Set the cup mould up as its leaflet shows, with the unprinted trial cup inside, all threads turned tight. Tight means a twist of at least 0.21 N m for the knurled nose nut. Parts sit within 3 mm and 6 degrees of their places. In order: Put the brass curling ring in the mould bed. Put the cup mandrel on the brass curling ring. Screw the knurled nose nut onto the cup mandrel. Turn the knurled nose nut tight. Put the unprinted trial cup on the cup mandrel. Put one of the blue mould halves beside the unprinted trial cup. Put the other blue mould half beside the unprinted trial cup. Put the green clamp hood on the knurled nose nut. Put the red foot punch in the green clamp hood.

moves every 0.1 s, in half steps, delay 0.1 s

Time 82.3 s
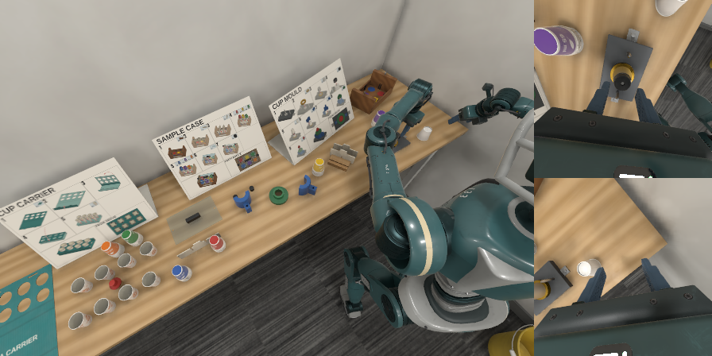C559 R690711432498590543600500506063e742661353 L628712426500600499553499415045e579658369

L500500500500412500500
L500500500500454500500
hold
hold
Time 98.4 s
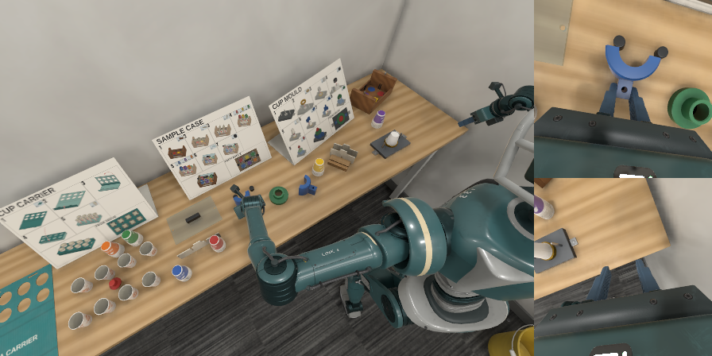C559 R689704423485591539593500536045e748658345 L463731351479590537587500549022e497644268

L508434506500502500500e510498473
L521428512500506500500
L549434525500516500500
L575446536502524501500
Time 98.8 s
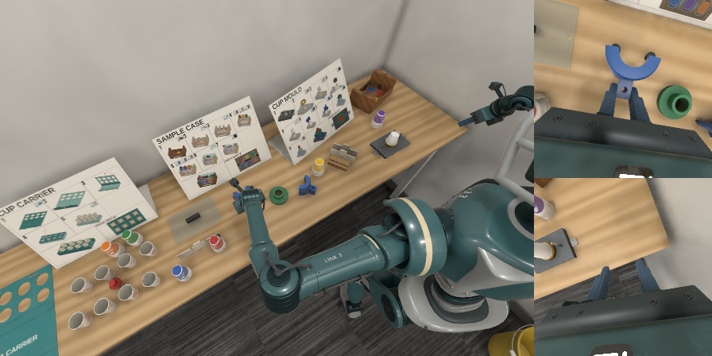C559 R689704423485591539593500536045e748658345 L465719352480591537588500547022e498643264

L590456542502528501500
L593460545501528498500
L597464547501530498500
L598468546500530500500e489514526
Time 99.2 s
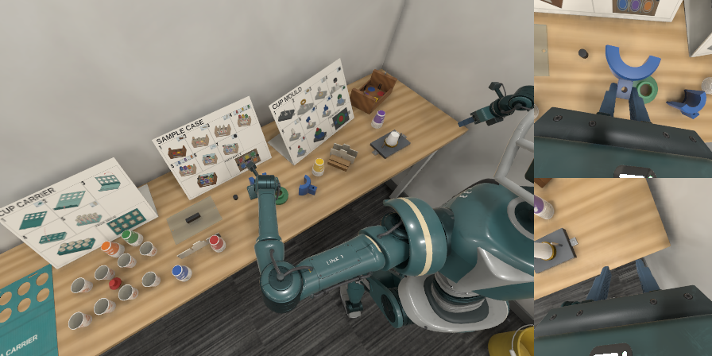C559 R689704423485591539593500536045e748658345 L483709360487591540596500530022e498643265

L598474546500530500500e486520537
L599478547501532498500
L599484547501532498500
L601490545500530500500
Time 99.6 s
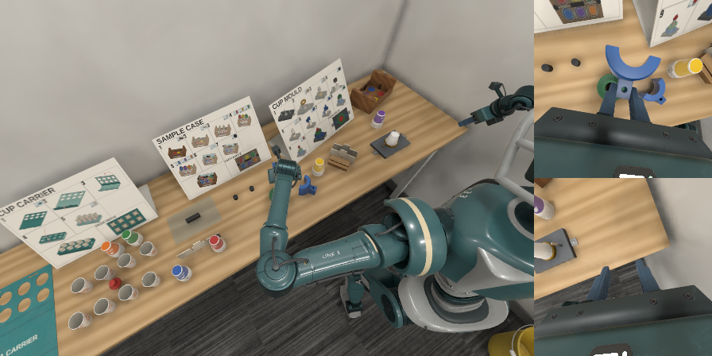C559 R689704423485591539593500536045e748658345 L504703370497591542600500507022e495646272

L602496546502530501500
L601498545501530498500
L601500545501530498500
L602500546501530498500
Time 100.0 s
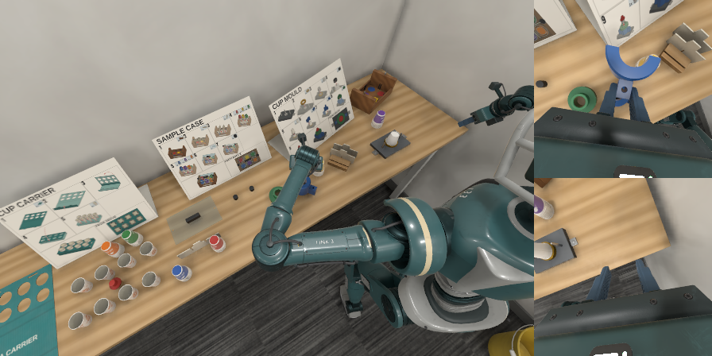C559 R689704423485591539593500536045e748658345 L525702379506591541599500485022e493650287

L602502546501530498500
L602500546501530498500e513520595
L599500544503528500500e521518594
L601498545503528500500
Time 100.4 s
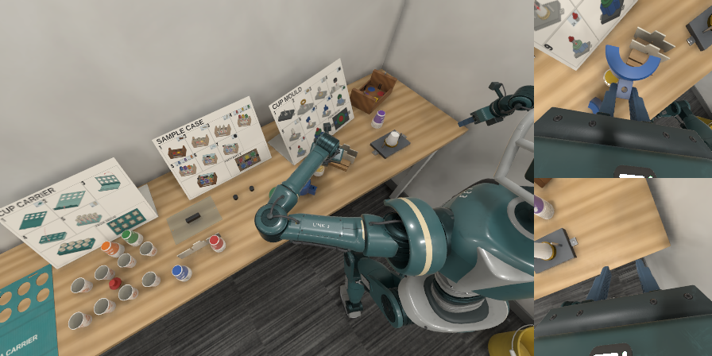C559 R689704423485591539593500536045e748658345 L547703389516591539593500464022e494656307

L602502543500530500500
L601500545501530498500
L599500544501530498500
L599500544501530498500
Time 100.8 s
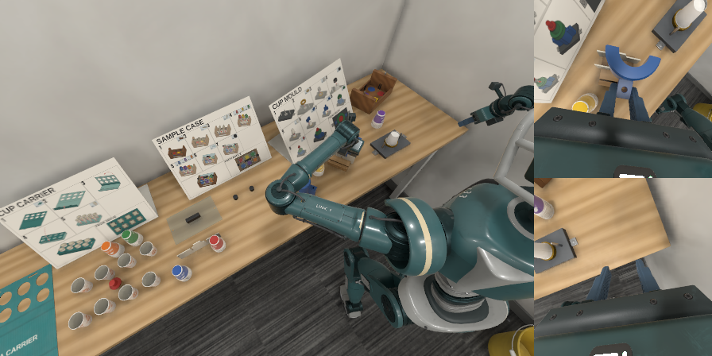C559 R689704424485591539593500536045e748658345 L569703399523591535583500444022e502661328

L601500545503530500500
L601500545503528500500e566504577
L599500544501528498500e570502570
L599500544501530498500e575500566
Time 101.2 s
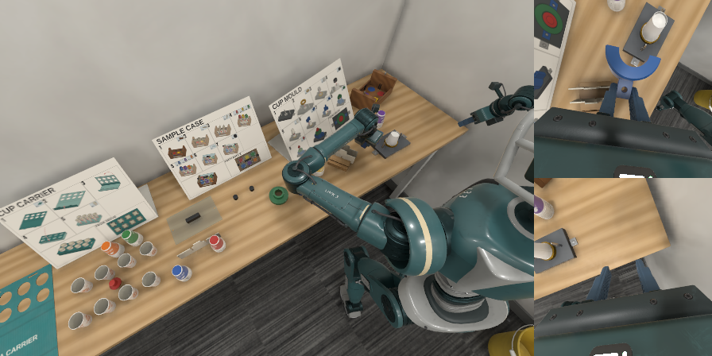C559 R689704424485591539593500536045e748658345 L588704407530591530571500429022e515663346

L594506540501528498500
L584512538503524500500
L557528526501516498500
L529544514501508498500
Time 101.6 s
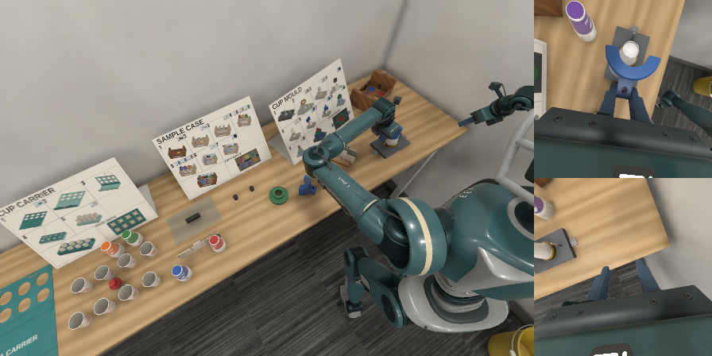C559 R689704424485591539593500536045e748658345 L611705417536591522553500415022e532664358

L511548505
L503542502
L502524501
hold
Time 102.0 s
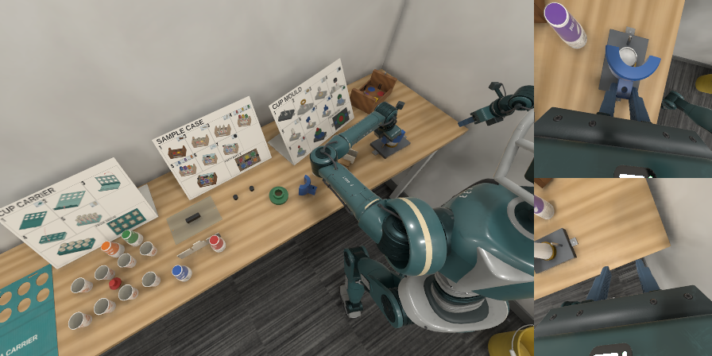C559 R689704423485591539593500536045e748658345 L615714419537591521549500413022e536668360

hold
hold
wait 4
L504502505
L507506510
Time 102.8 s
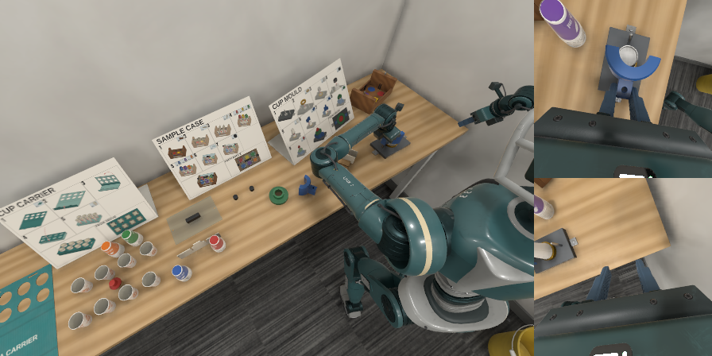C559 R689704423485591539593500536045e748658345 L615716419537591521550500413022e536669360

L507512507
L503514502502500501500
L500518500
L500524500
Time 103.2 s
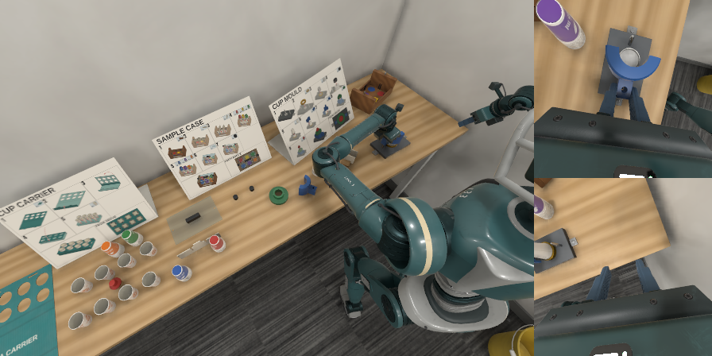C559 R689704424485591539593500536045e748658345 L616718420537591521550500413022e538670360

L498530499
L498532499
L500526500
L500520500
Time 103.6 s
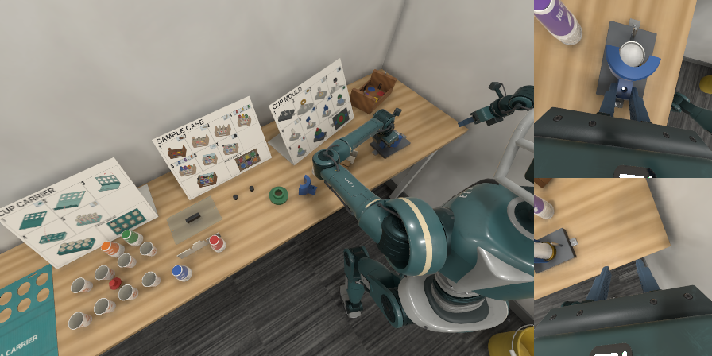C559 R689704423485591539593500536045e748658345 L616724420536591522550501413022e538673360

L500510500
hold
hold
hold
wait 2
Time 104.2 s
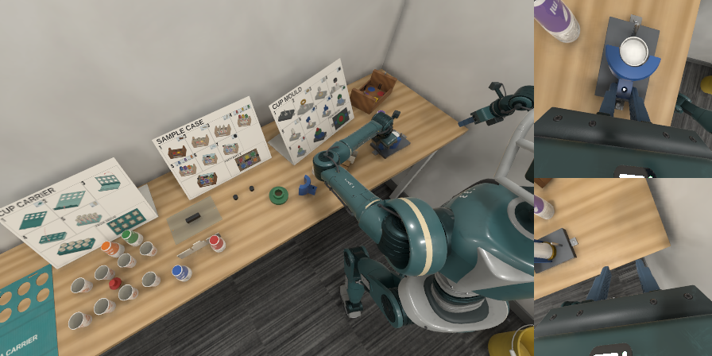C559 R689704423485591539593500536045e748658345 L616726420536591522550501413022e538674360

L500504500499500502512
hold
hold
hold
hold
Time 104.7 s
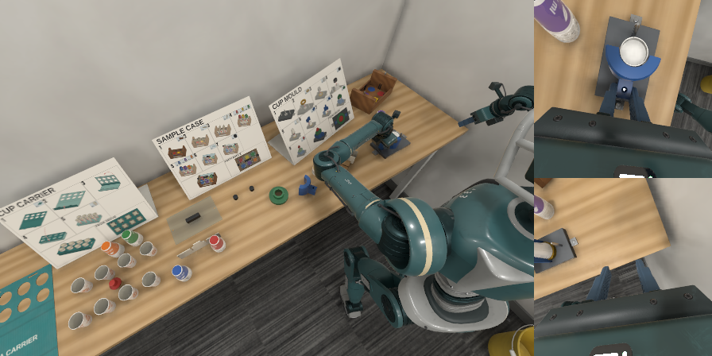C559 R689704423485591539593500536045e748658345 L616726420536591521550501413022e539674360

hold
hold
hold
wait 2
L500476500
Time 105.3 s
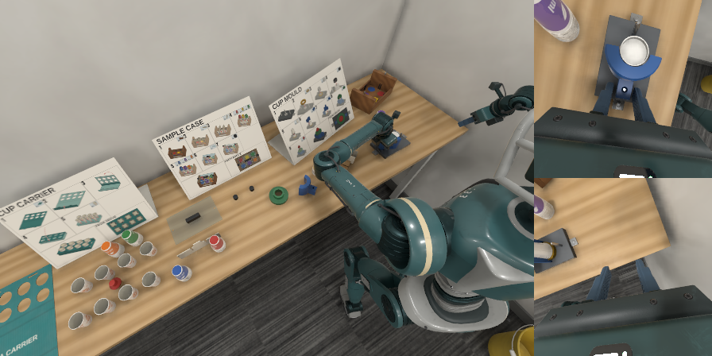C559 R689704423485591539593500536045e748658345 L616727420536591521550501413034e539674360

L500450500
L494426501500498500500
L486422500500494500508
L454438496500482500500
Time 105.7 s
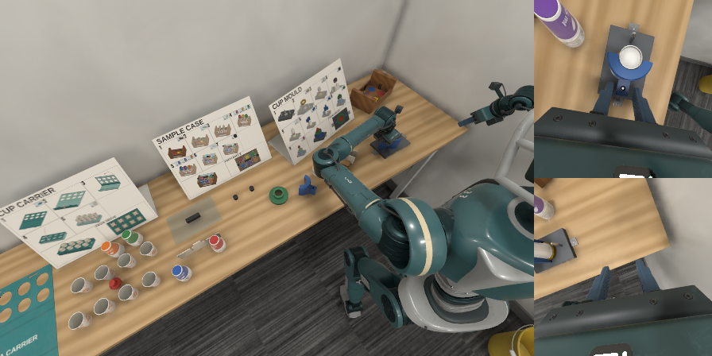C559 R689704423485591539593500536045e748658345 L616718420536591522550501413034e538670360

L420466494498470499500
L401484493498464499500
L400490492500462500500
L400492492500462500500
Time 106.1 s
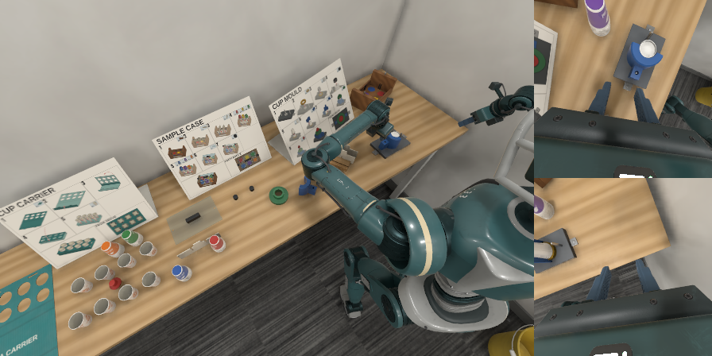C559 R689704423485591539593500536045e748658345 L601708419532591528566500425042e527665355

L400492492500462500500
L400494492500462500500
L400494492500462500500
L398492491499462502500
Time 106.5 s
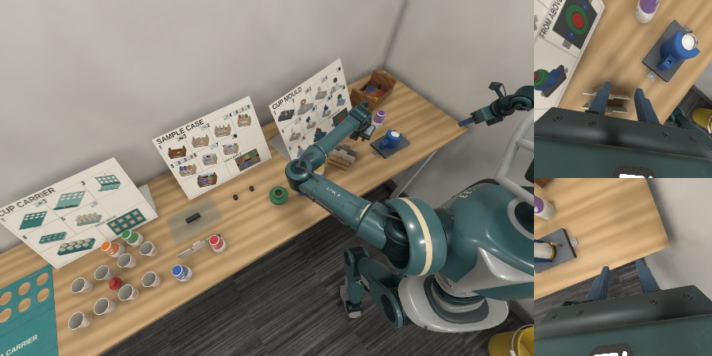C559 R689704423485591539593500536045e748658345 L580707418523590536584500446042e514664345

L400492492499462502500
L400492492500462500500e465486453
L407494492500464500500e468482455
L424494492500472500500e479486468
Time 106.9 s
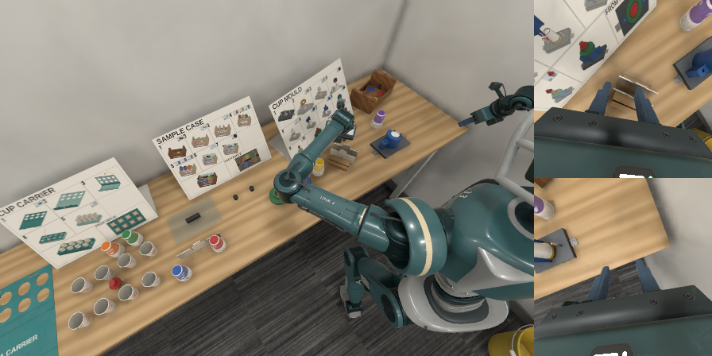C559 R689704423485591539593500536045e748658345 L558705416512591541596500472042e506662334

L447496494500480500500
L472498497
L491500499499496502500
hold
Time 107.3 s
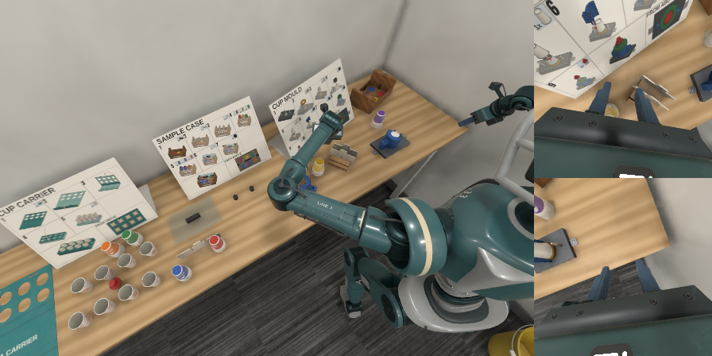C559 R689704423485591539593500536045e748658345 L546704415506590542599500487042e502660328

L502500501500500500500
hold
B500500501
B499502508
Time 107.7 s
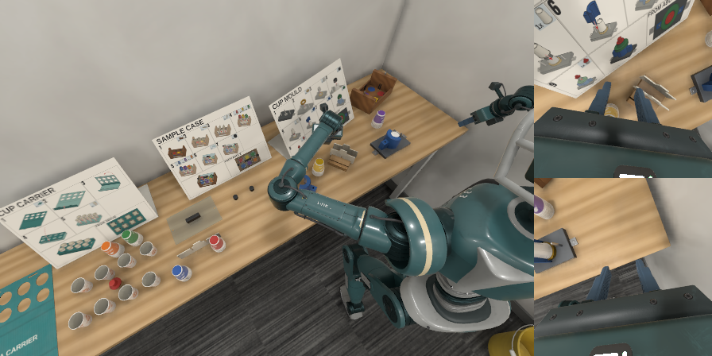C559 R689704423485591539593500536045e748658345 L546704415505591542599500487042e502660329

B498505522
B496508539
B495510553
B494512562
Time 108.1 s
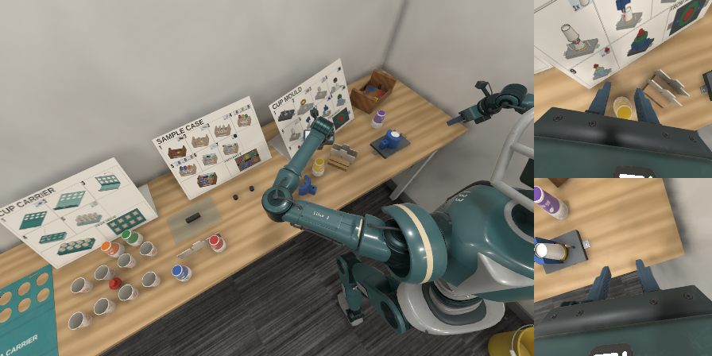C559 R679704426482591538591500541045e742658351 L537704409503591542600500493042e498660320

B493514568
B493515571
B493514570
B493512564
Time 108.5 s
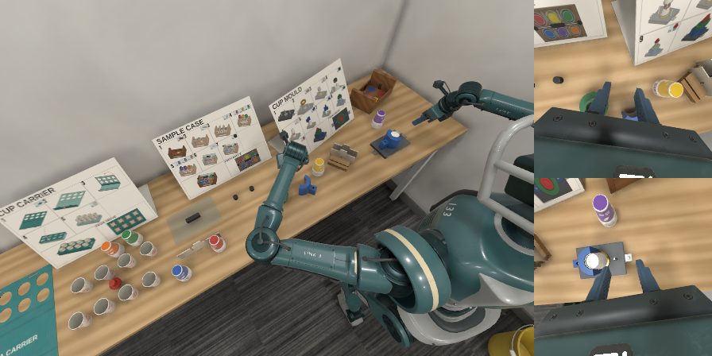C559 R640704430475591534580500560045e721658369 L505704381493591542599500516042e488660290

B494510555
B496508541
R502500501 B498505526
hold
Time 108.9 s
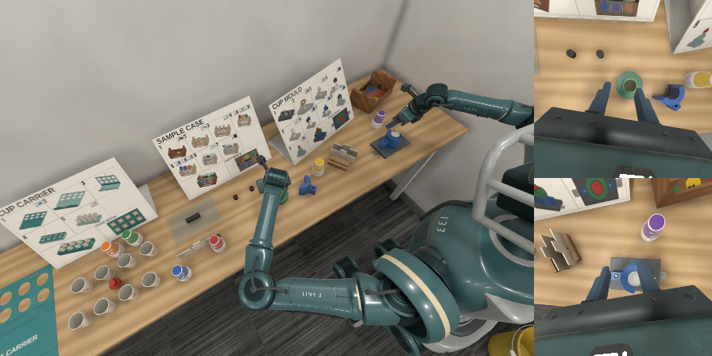C559 R615704427470591530570500571045e702658380 L489704360487590541595500530042e485660264

hold
R498502499 B500500500
R480502486500498500500
R458504470500496500500
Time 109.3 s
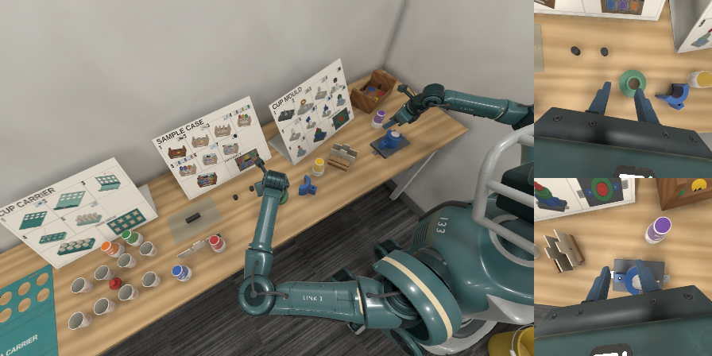C559 R613704427469591529569500572045e700658381 L488704358487591540595500531042e485660261

R438506453502494501500
R422510441502492501500
R413510435502490501500
R410510433502490501500
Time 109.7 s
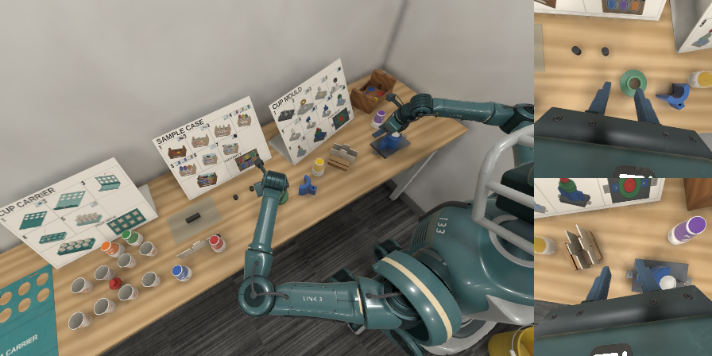C559 R601705418468590529566500575045e692660385 L488704358487591540595500531042e485660261

R410508433500490503500e430508521
R410508433500490503500e423508518
R410508433502492501500e422506516
R410510433502492501500
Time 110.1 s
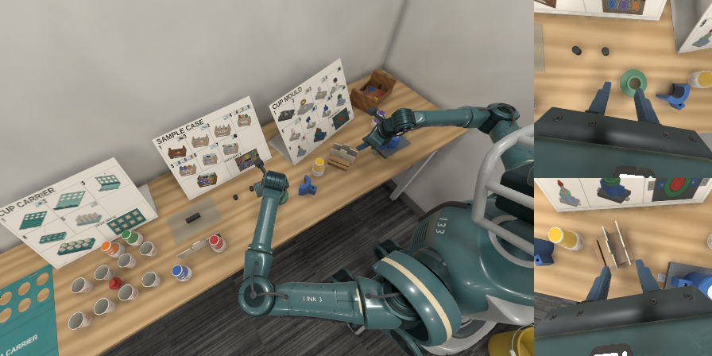C559 R580707402464590527560500580045e677662389 L488704358487591540595500531042e485660261

R410510433500490503500
R413510433500490503500
R413510433500490503500
R411510431502490501500
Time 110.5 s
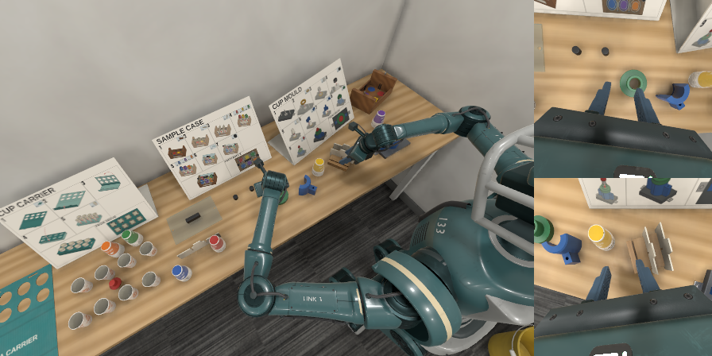C559 R561709387461589525554500584045e658664391 L488704358487591540595500531042e484660261

R411510431502490501500
R412510434502490504500
R417510438500492503500
R426514445500492503500
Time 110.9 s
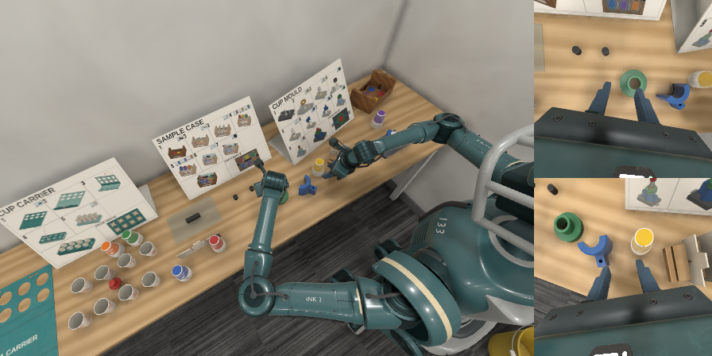C559 R543711373459588523548500588045e639667387 L488704358487591540595500531042e484660261

R450522464
R472528485
R488520496
hold
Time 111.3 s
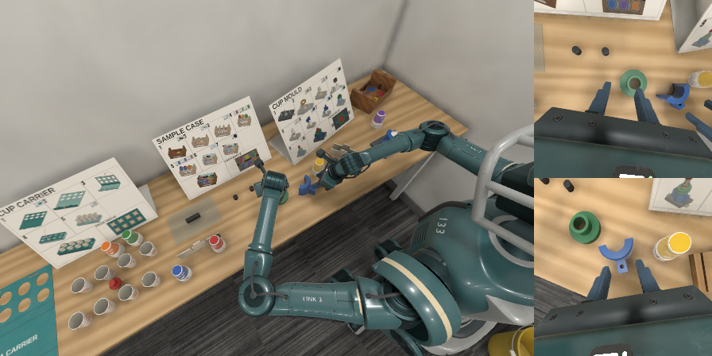C559 R533716366457588522546500589045e627669382 L488704358487591540595500531042e485660261

hold
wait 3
R500500503
hold
R502500501
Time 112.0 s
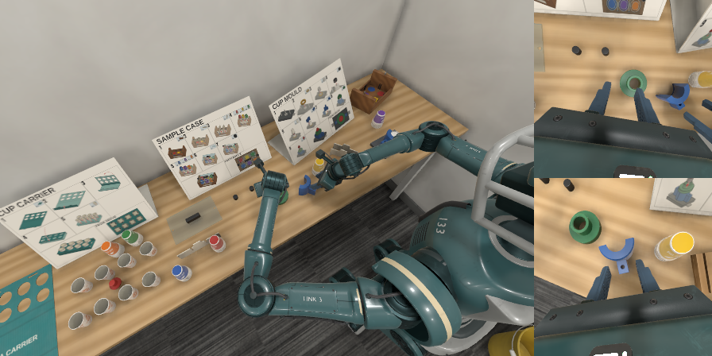C559 R533716366457588522546501589045e627670382 L488704358487591540595500531042e485660261

hold
hold
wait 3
R509502491500496500500
R516502484500494500500
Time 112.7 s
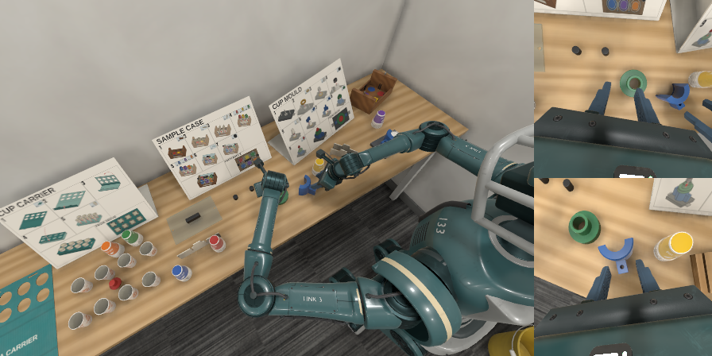C559 R533716366457588522546501589045e627670382 L488704358487591540595500531042e485660261

R512502487
hold
hold
hold
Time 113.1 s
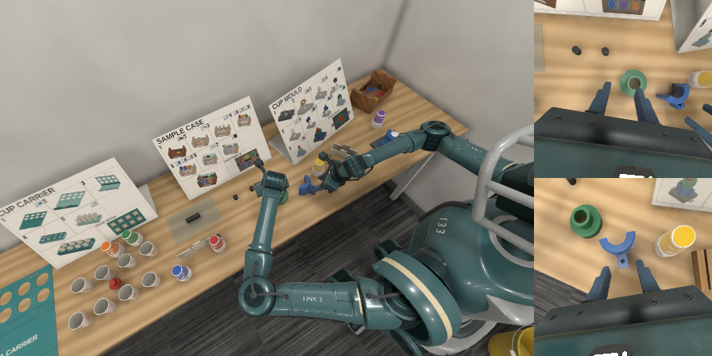C559 R535717364456588520543501590045e629670382 L488704358487591540595500531042e485660261

hold
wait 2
R496522502
R494542505
R492550504
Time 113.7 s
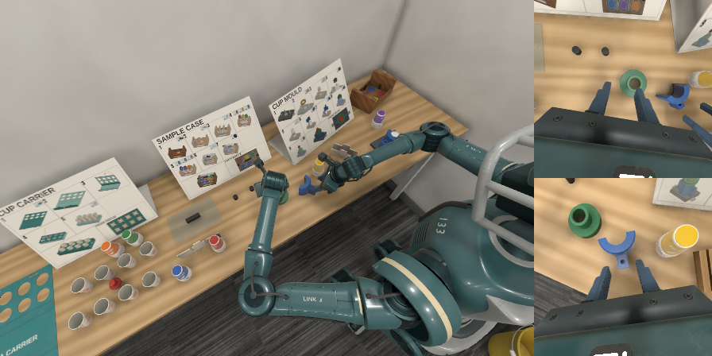C559 R535720364457588520543500590045e629671382 L488704358487591540595500531042e485660261

R492544504
R493542503e495512494
R493536503
R495520504
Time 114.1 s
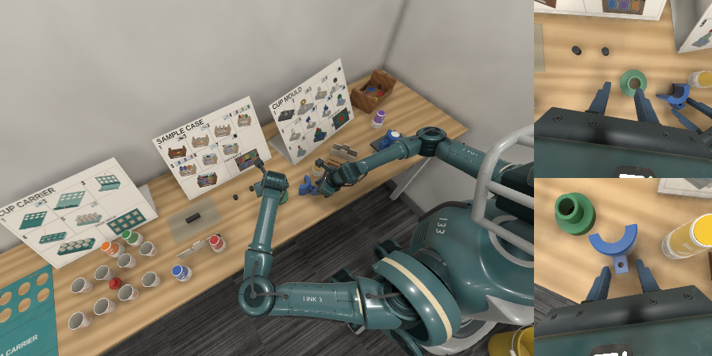C559 R533729365457588520543501590045e628675380 L488704358487591540595500531042e485660261

hold
hold
hold
R500500500501500498460
R500500500501500498460
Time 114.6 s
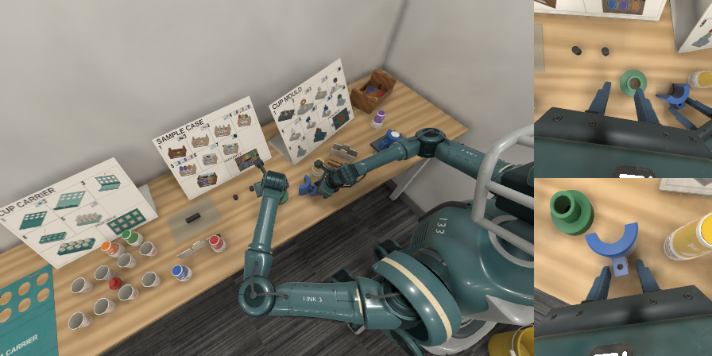C559 R533731365457588520543501590045e627676380 L488704358487591540595500531042e485660261

R500500500500500500460
R500500500500500500467
hold
hold
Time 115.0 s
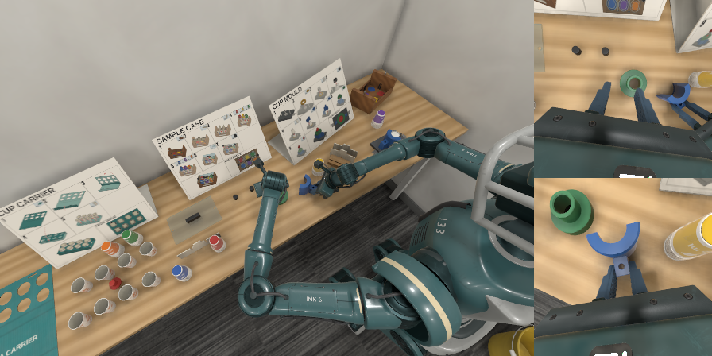C559 R533731365457588520543500590022e627676380 L488704358487591540595500531042e485660261

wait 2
R500478500500500500500
R500454500
R498430499500498503500
R501420498500496503500
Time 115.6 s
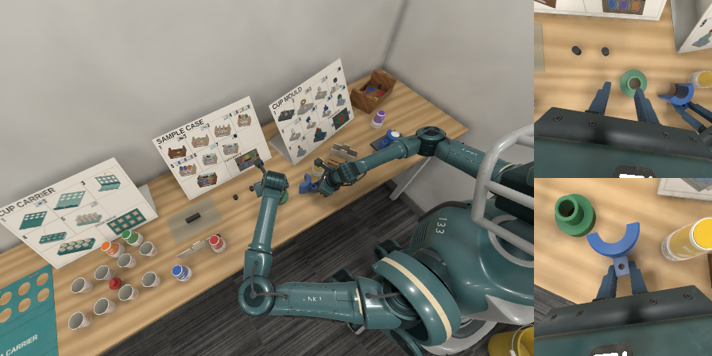C559 R533726365457588520543500590022e627674380 L488704358487591540595500531042e485660261

R502408501500490500500
R508404506500484500500
R538422522500478500500
R569450542500474500500
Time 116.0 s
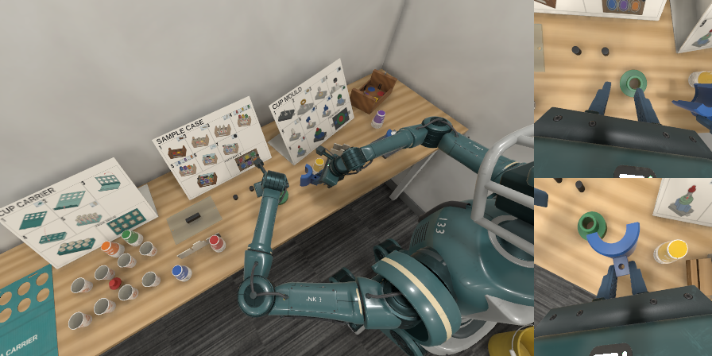C559 R534708366455588517537500593022e629665383 L488704358487591540595500531042e485660261

R586472555500474500500
R590486557500476500500
R590496557500478500500
R591500558500480500500
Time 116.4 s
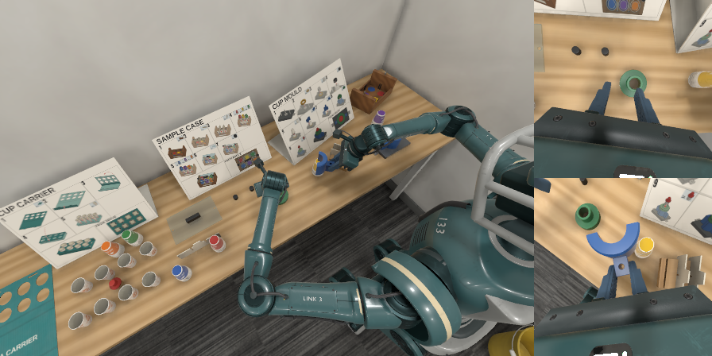C559 R550701376453588509519500598022e648662390 L488704358487591540595500531042e485660261

R594502558500480500500
R592500556500478500500
R592500556500478500500
R591500558500480500500
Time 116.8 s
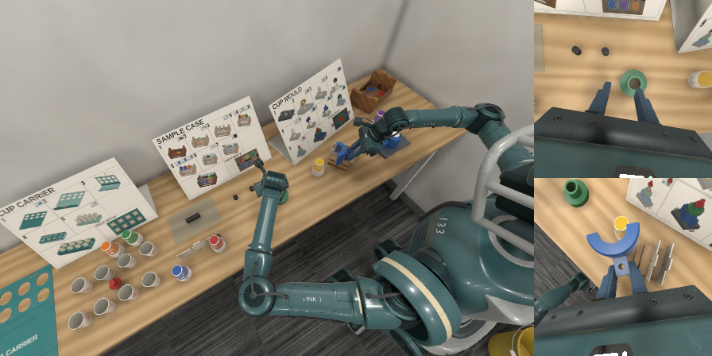C559 R569701388452588502503500600022e670663390 L488704358487591540595500531042e485660261

R593500559500480500500
R592498556500478500500e575490478
R592498556500478500500e562488478
R592498556500478500500e555490478
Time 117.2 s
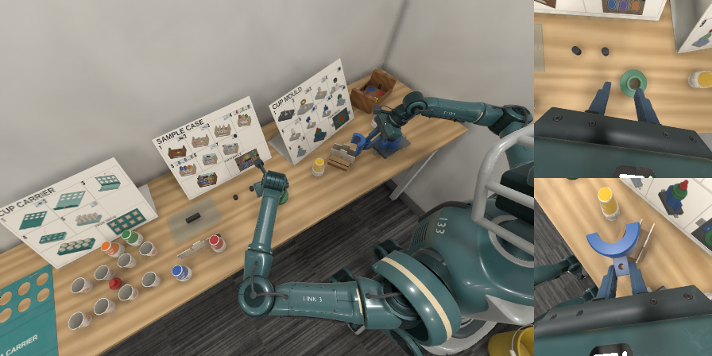C559 R589701401452588494488500599022e688662386 L488704358487591540595500531042e485660261

R592502556500478500500
R592502556500478500500
R592502556500480500500
R594504555500480500500
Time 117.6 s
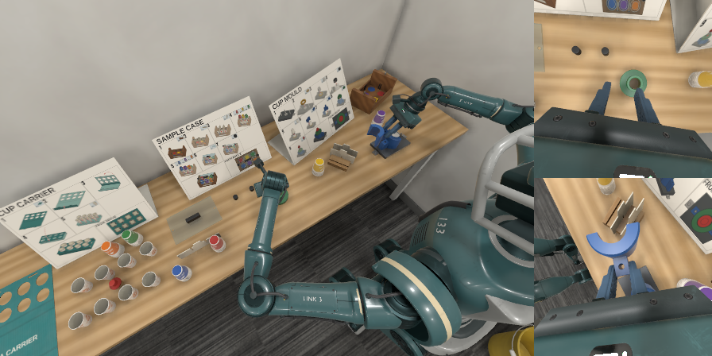C559 R608701413454588487472500596022e698661382 L488704358487591540595500531042e485660261

R592506554500478500500
R591508555500478500500
R588512553500480500500
R579520547500482500500
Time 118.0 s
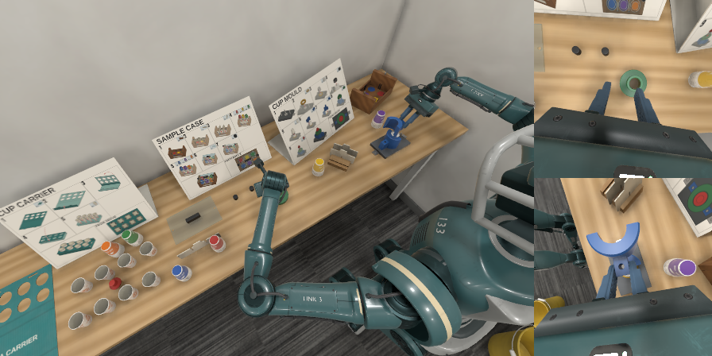C559 R627703425456588480458500591022e701660380 L488704358487591540595500531042e485660261

R551536529500488500500
R521550512501494498500
R500550503
R498540499
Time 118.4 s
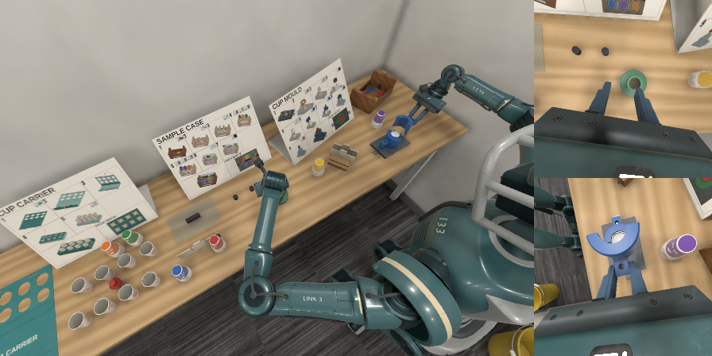C559 R639710432459588476450500586022e700662380 L488704358487591540595500531042e485660261

R498522499
hold
hold
hold
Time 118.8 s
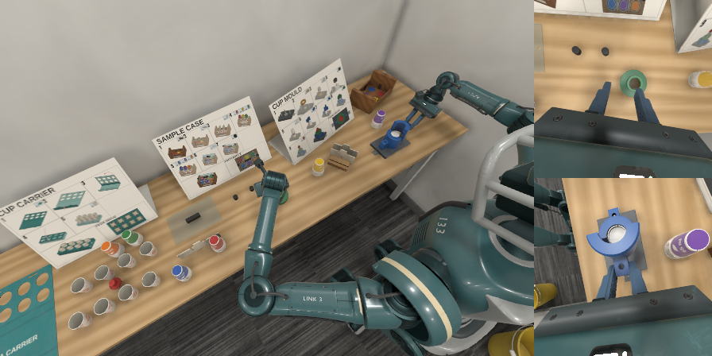C559 R638716432459588476449500586022e700664380 L488704358487591540595500531042e485660261

R500498500
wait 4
R496506499500500503500
R494512498
R495514497
R498514499
